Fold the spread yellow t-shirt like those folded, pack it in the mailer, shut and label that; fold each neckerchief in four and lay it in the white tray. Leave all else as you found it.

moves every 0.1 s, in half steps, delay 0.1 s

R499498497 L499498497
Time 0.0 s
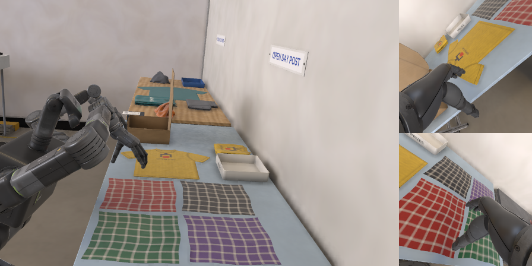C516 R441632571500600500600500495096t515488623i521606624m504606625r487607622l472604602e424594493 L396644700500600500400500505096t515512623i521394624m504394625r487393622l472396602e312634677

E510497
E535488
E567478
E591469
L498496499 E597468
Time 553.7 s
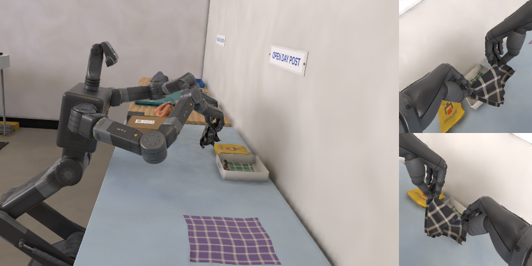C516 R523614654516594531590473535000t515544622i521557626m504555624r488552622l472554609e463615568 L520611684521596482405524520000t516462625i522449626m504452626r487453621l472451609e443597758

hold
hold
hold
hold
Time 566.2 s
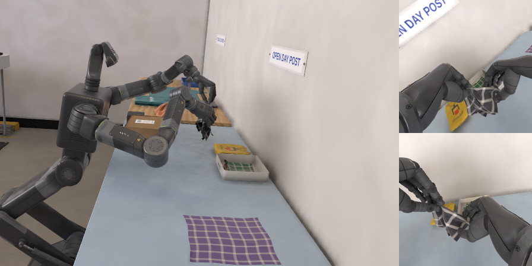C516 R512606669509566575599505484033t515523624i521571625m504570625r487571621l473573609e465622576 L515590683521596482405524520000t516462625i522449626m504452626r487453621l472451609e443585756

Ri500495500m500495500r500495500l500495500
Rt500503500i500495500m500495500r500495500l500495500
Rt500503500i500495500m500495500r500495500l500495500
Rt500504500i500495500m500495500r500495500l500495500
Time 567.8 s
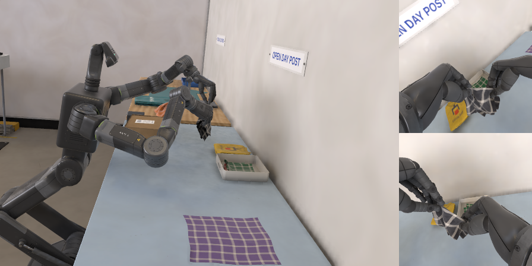C516 R512606669509566575599505484000t515536626i521550626m504548626r487547622l473549609e465622576 L515590683521596482405524520000t516462625i522449626m504452626r487453621l472451609e443585756

Rt501520493i498489496m501494497
Rt502522492i498488495m501494497
hold
hold
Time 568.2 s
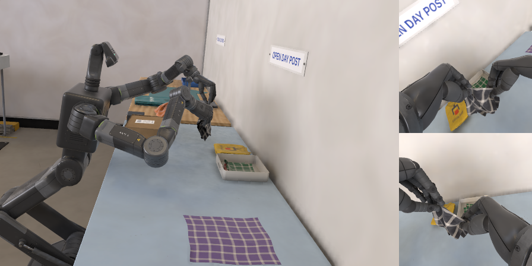C516 R512606669509566575599505484000t515537625i520551626m504547626r487547622l473549609e465622576 L515590683521596482405524520000t516462625i522449626m504452626r487453621l472451609e443585756

hold
hold
hold
hold
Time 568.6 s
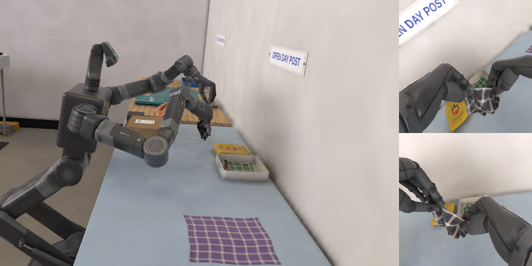C516 R512606669509566575599505484000t515537625i520551626m504547626r487547622l473549609e465622576 L515590683521596482405524520000t516462625i522449626m504452626r487453621l472451609e443585756

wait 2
B500499500
B500493500
B499482500
B498470500
B496458500
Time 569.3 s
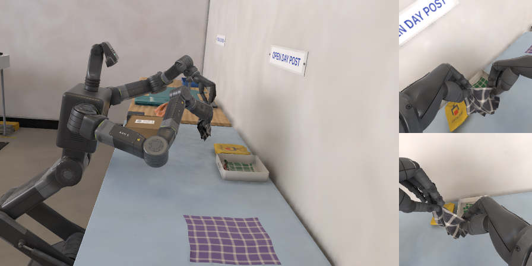C516 R512606668509566575599505484000t515537625i520551626m504547626r487547622l473549609e465622573 L515590682521596481405524520000t516462625i522449626m504452626r487453621l472451609e443585753

B496448500
B495440500
B495436500
B495434500
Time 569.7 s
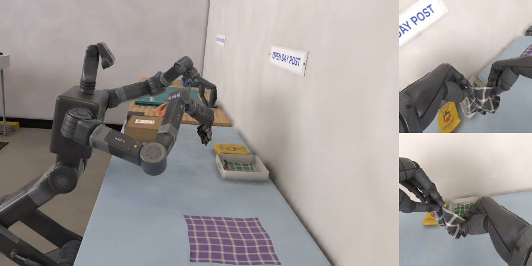C516 R512606646509566575599505484000t515537625i520551626m504547626r487547622l473549609e465622553 L515590660521596482405524520000t516462625i522449626m504452626r487453621l472451609e444585732

B496434500
B496437500
B496441500
B496448500
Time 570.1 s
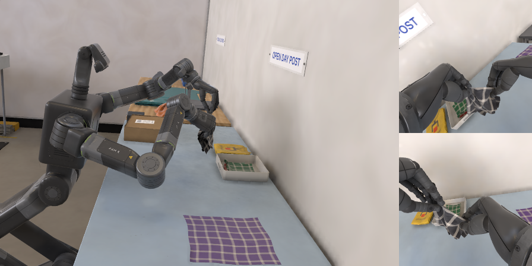C516 R513606619509566575599505484000t515537625i520551626m504547626r487547622l473549609e466622526 L516590633521596482405524520000t516462625i522449626m504452626r487453621l472451609e444585705

B496457500
B497468500
B498480500
hold
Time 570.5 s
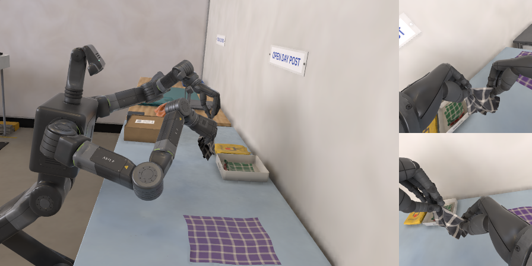C516 R514606600509565575599505485000t515537625i520551626m504547626r487547622l473549609e466622508 L516590613521596482405524520000t516462625i522449626m504452626r487453621l472451609e444586687

hold
hold
hold
hold
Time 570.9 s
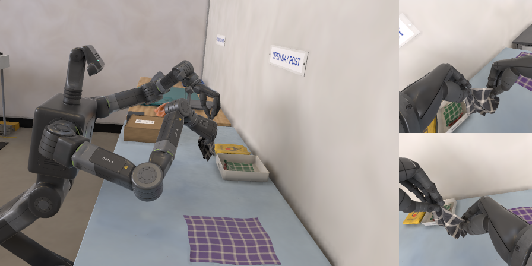C516 R514606600509566575599505485000t515537625i520551626m504547626r487547622l473549609e467622506 L516590613520596482405524520000t516462625i522449626m504452626r487453621l472451609e444586685

hold
hold
hold
hold
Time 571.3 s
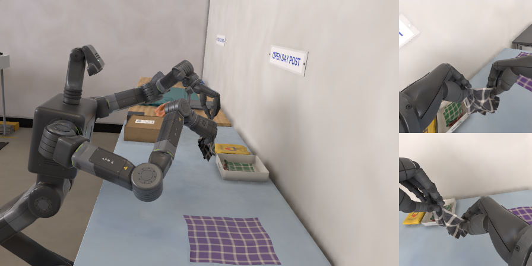C516 R514606599509566575599505484000t515537625i520551626m504547626r487547622l473549609e466622506 L516590612521596482405524520000t516462625i522449626m504452626r487453621l472451609e444585685

hold
hold
hold
hold
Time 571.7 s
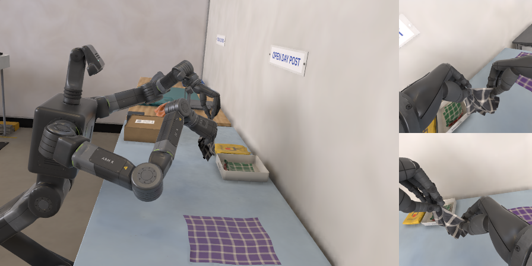C516 R514606599509566575599505484000t515537625i520551626m504547626r487547622l473549609e466622506 L516590612521596482405524520000t516462625i522449626m504452626r487453621l472451609e444585685

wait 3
Lt500491497
Lt499498499i499500500m500495500r500493502l498493501
Lt499511500i499486501m500485500r499482502l498483502
Lt499520500i499478500m500474500r499476501l500476500
Lt500520500i500477499m500480500r500479499l502478499
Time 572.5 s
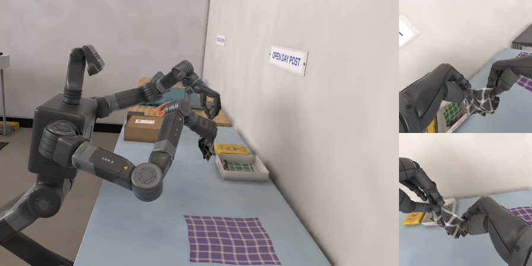C516 R514606599509566575599505484000t515537625i520551626m504547626r487547622l473549609e466622506 L516590612521596482405524520003t515464624i521446626m504446626r487445623l470443611e444585685

Lm500487500r501488499
Lr501494499
Ll501498499
Lm500499499
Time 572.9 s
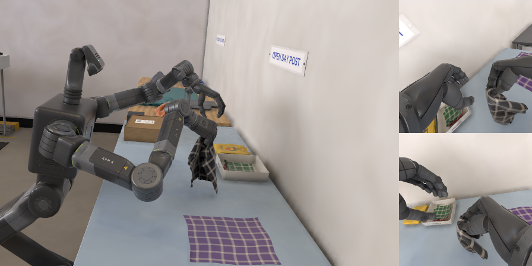C516 R514606599509566575599505484000t515537625i520551626m504547626r487547622l473549609e466622506 L516590612521596482405524520044t515483624i521424625m504424626r487424622l472422610e444585685

hold
hold
hold
hold
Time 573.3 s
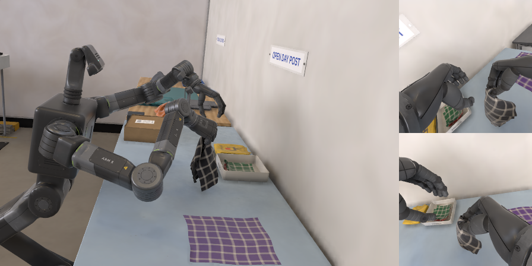C516 R514606599509566575599505484000t515537625i520551626m504547626r487547622l473549609e466622506 L516590612521596482405524520045t515484624i521423625m504423625r487423622l473421609e444585685

hold
R496494498 L496496502
R494484496 L493488513
R491470489 L488478529
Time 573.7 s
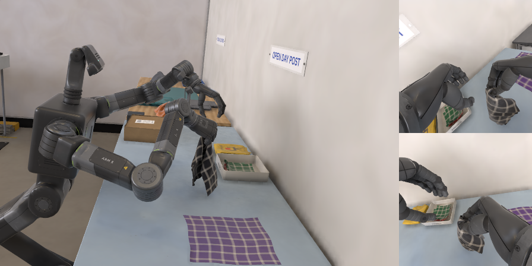C516 R513606599509566575599505484000t515537625i520551626m504547626r487547622l473549609e466622506 L516590612520596482405524520045t515484624i521423625m504423625r487423622l473421609e444585685

R485460487500498500500 L480472543
R483458485498494498500 L478474548500502500500
R485464487495486494500 L478484544502508502500
R489476489491478491500 L481494539502512504500
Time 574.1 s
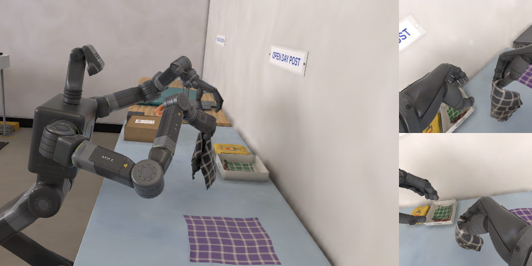C516 R511600596508566575599504486000t515537625i520551626m504547626r487547622l473549609e467618505 L513585620521596482405524520045t515484624i521423625m504423625r487423622l473421609e441585689

R493482491489472491500 L483500531502514504500
R493484491489472491500 L484502529502514504500
R493484491489472489500 L484504525502514504500
R493484491489472489500 L482504527502514504500
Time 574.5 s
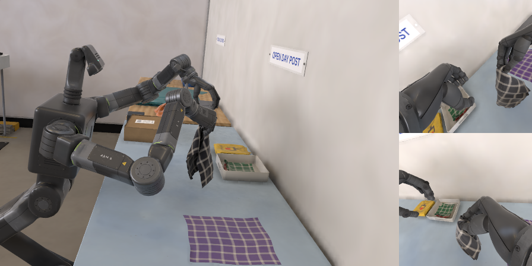C516 R510596594500571571600498503000t515537625i520551626m504547626r487547622l473549609e467615503 L510585627516597481407521529045t515484624i521423625m504423625r487423622l473421609e438587694

R493484493489470489500 L484506523502514504500
R493486493489472491500 L486506521502514504500
R495488494489472491500 L486510519504514504500
R495488494489472491500 L484510519504514504500
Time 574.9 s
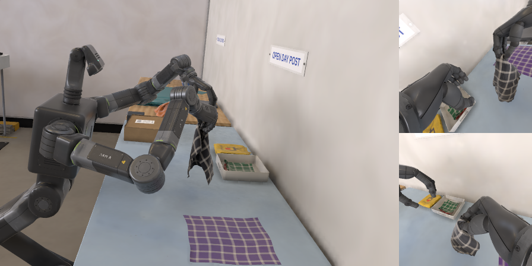C516 R508594593492576564597492523000t515537625i520551626m504547626r487547622l473549609e467613502 L507587632512597481409518538045t515484624i521423625m504423625r487423622l473421609e435589697

R494490496489470489500 L484510519502512504500
R492490497489470489500 L485510517502512504500
R492492497489472489500 L485512517502514504500
R492492495489472489500 L485514517502514504500e489504511
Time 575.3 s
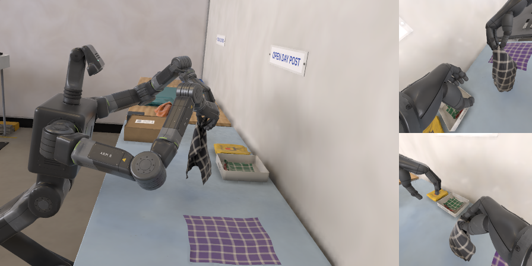C516 R507592592485582555589488543000t515537625i520551626m504547626r487547622l473549609e467611503 L504589635507598481413515546045t515484624i521423625m504423625r487423622l473421609e433591699

R492492495489472489500 L483516517502514504500
R492492497489472491500 L481516514502514504500
R490494499489472491500 L481518514504514504500
R490494499489472491500 L481518516504514504500
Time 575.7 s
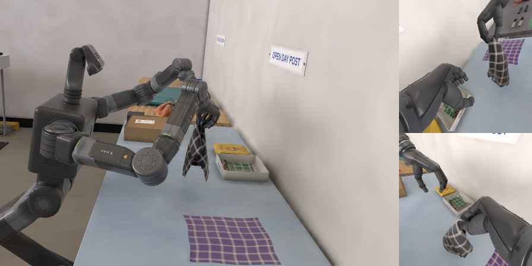C516 R506591591481587545578486560000t515537625i520551626m504547626r487547622l473549609e468608505 L500593639503598482417512555045t515484624i521423625m504423625r487423622l473421609e431593702

R488496499489472489500 L478518518504514504500
R486496499489472489500 L476520518502516502500
R484496501491474487500 L473526516504520502500
R482496499493474487500 L470532518506524500500
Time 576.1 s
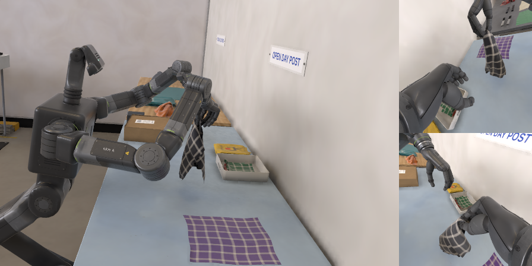C516 R504591591480592535564486576000t515537625i520551626m504547626r487547622l473549609e469606508 L496597643498599484423509563045t515484624i521423625m504423625r487423622l473421609e428596704

R480496498493474487500 L466542517508526501500
R478498498493476487500 L463550515508528501500
R474498498493476485500 L459558515508528501500
R472498498493474485500 L455564514506528500500
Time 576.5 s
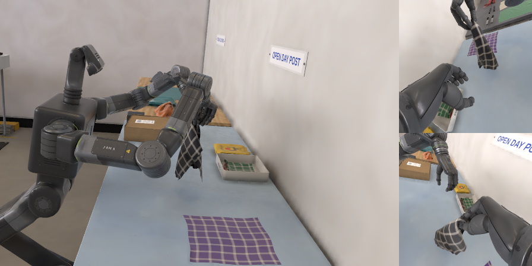C516 R501591590482595526548485586000t515537625i520551626m504547626r487547622l473549609e469604510 L490605646496599489435505576045t515484624i521423625m504423625r487423622l473421609e424600708

R472496498493474487500 L455568514506526499500
R472496498493476487500 L455568514506526500500
R478498498495480490500 L461556513506522500500
R482498497495486494500 L471540508504516500500
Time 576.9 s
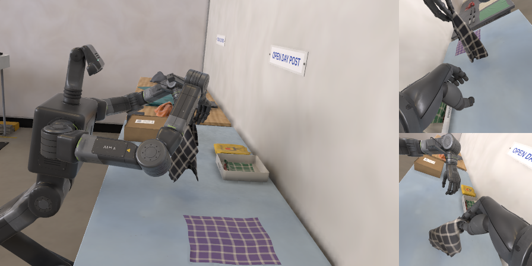C516 R496591590488597519531485594000t515537625i520551626m504547626r487547622l473549609e470604511 L481619650494600494450502587045t515484624i521423625m504423625r487423622l473421609e417607712

L486520501e487500507
R494498498500498498500 L494506500502502500500
R498500498 L498496498
Re498496496
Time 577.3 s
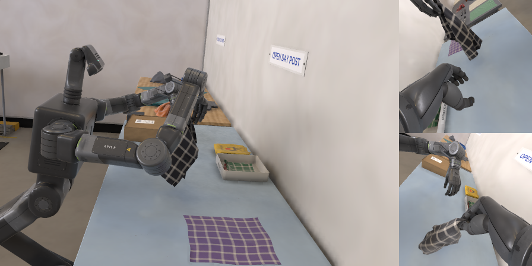C516 R494591590490598517525486596000t515537625i520551626m504547626r487547622l473549609e470603512 L478625651494600497457500590045t515484624i521423625m504423625r487423622l473421609e414608714

hold
R498496498500500500500
hold
hold
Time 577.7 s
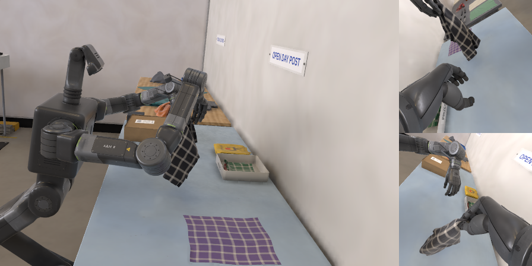C516 R494591590490598517525486596000t515537625i520551626m504547626r487547622l473549609e470603511 L478625651494600497457500590045t515484624i521423625m504423625r487423622l473421609e414608714

hold
hold
hold
hold
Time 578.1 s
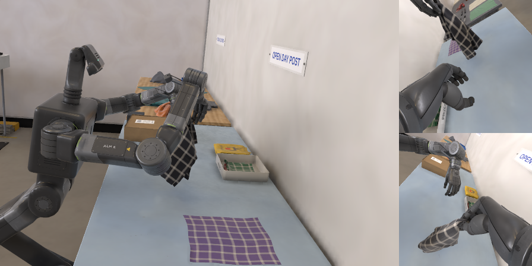C516 R494591590490598517525486596000t515537625i520551626m504547626r487547622l473549609e470603511 L478625651494600497457500590045t515484624i521423625m504423625r487423622l473421609e414608714

hold
hold
hold
hold
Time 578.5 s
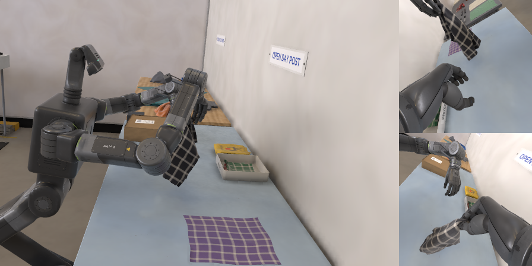C516 R494591590490598517525486596000t515537625i520551626m504547626r487547622l473549609e470603511 L478625651494600497457500590045t515484624i521423625m504423625r487423622l473421609e414608714

hold
hold
hold
hold
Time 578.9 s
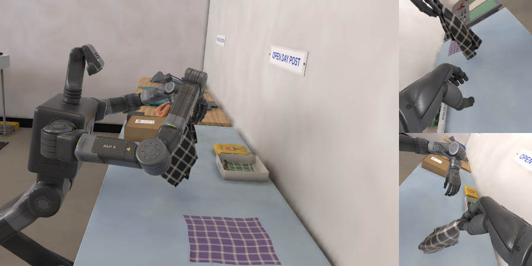C516 R494591590490598517525486596000t515537625i520551626m504547626r487547622l473549609e470603511 L478625651494600497457500590045t515484624i521423625m504423625r487423622l473421609e414608714

hold
hold
hold
hold
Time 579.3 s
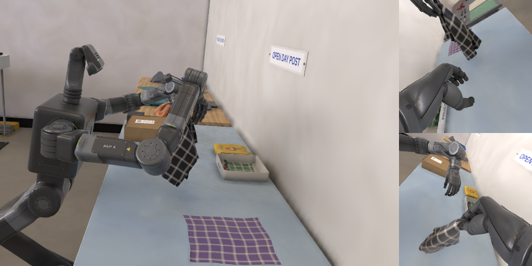C516 R494591590490598517525486596000t515537625i520551626m504547626r487547622l473549609e470603511 L478625651494600497457500590045t515484624i521423625m504423625r487423622l473421609e414608714

hold
hold
hold
hold
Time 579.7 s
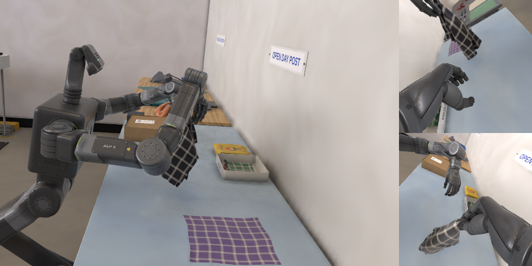C516 R494591590490598517525486596000t515537625i520551626m504547626r487547622l473549609e470603511 L478625651494600497457500590045t515484624i521423625m504423625r487423622l473421609e414608714

hold
hold
hold
hold
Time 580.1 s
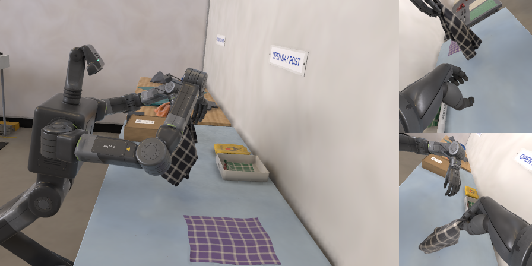C516 R494591590490598517525486596000t515537625i520551626m504547626r487547622l473549609e470603511 L478625651494600497457500590045t515484624i521423625m504423625r487423622l473421609e414608714

hold
hold
hold
hold
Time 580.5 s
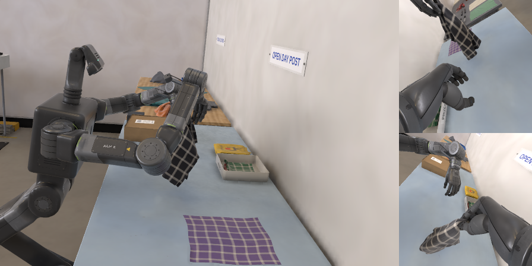C516 R494591590490598517525486596000t515537625i520551626m504547626r487547622l473549609e470603511 L478625651494600497457500590045t515484624i521423625m504423625r487423622l473421609e414608714

hold
hold
hold
hold
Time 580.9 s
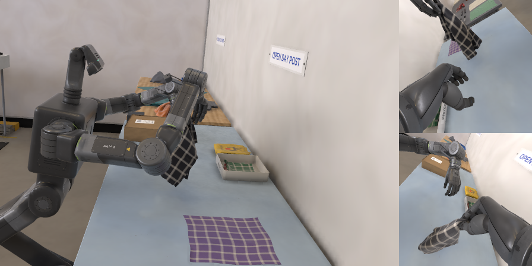C516 R494591590490598517525486596000t515537625i520551626m504547626r487547622l473549609e470603511 L478625651494600497457500590045t515484624i521423625m504423625r487423622l473421609e414608714

hold
hold
hold
hold
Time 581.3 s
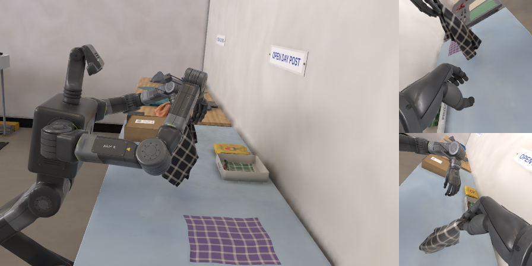C516 R494591590490598517525486596000t515537625i520551626m504547626r487547622l473549609e470603511 L478625651494600497457500590045t515484624i521423625m504423625r487423622l473421609e414608714

hold
hold
hold
hold
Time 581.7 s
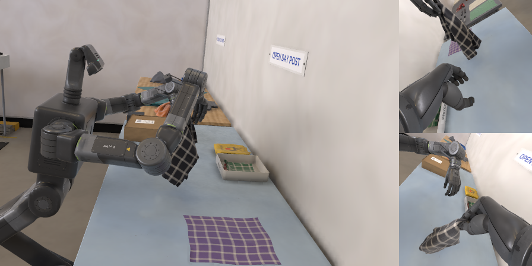C516 R494591590490598517525486596000t515537625i520551626m504547626r487547622l473549609e470603511 L478625651494600497457500590045t515484624i521423625m504423625r487423622l473421609e414608714

hold
hold
hold
hold
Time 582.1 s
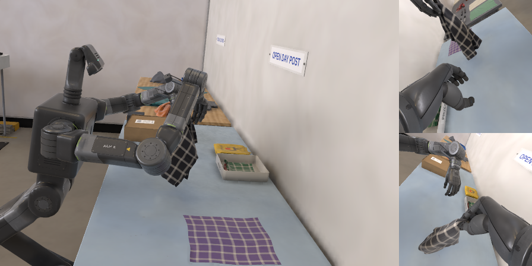C516 R494591590490598517525486596000t515537625i520551626m504547626r487547622l473549609e470603511 L478625651494600497457500590045t515484624i521423625m504423625r487423622l473421609e414608714

hold
R494512500498498500500 L497502494500502500500
R492526503494494498500 L493506487500506500500
R492542505492492497500 L492512481500510498500
